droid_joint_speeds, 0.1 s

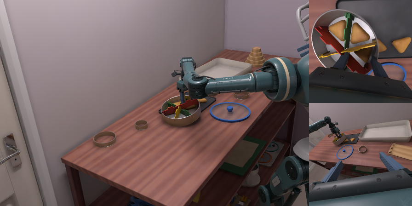R joints 51 59 -32 120 -75 59 -14, 444 -132 270, 32 83 -45, 91 -40 -9, 110. L joints 67 81 -67 91 -94 90 37, 416 506 88, 1 1 -100, 47 -88 0, 64. Torso joints 397. Base. Camera -1124 879 864, 89 -11 -44, -16 -98 -7

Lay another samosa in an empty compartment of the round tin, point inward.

[0.03, -0.04, -0.03, -0.03, -0.03, 0.02, 0.01, 0.00, -0.09, -0.11, -0.04, -0.11, -0.05, -0.11, -0.01, 0.40, -0.001, 0.000, 0.000, 0.00]
